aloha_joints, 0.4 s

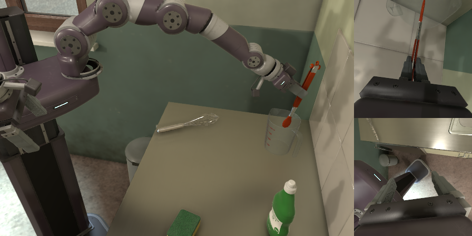R joints -16 4 2 136 33 40 116, 294 -36 345, -6 35 -93, 81 -53 -25, 94. L joints 49 55 31 39 -4 1 5, 529 733 247, 53 62 -58, -76 65 0, 11. Torso joints 919. Camera 927 -135 789, -61 51 -60, 64 77 0
[0.860, 0.952, 0.540, 0.678, -0.075, 0.014, 0.081, 0.12, -0.283, 0.065, 0.030, 2.381, 0.584, 0.704, 2.016, 1.00, 0.919]

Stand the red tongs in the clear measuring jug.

[0.857, 1.114, 0.746, 0.271, -0.166, 0.052, 0.173, 0.00, -0.282, 0.078, 0.014, 2.393, 0.590, 0.698, 2.007, 1.00, 0.921]
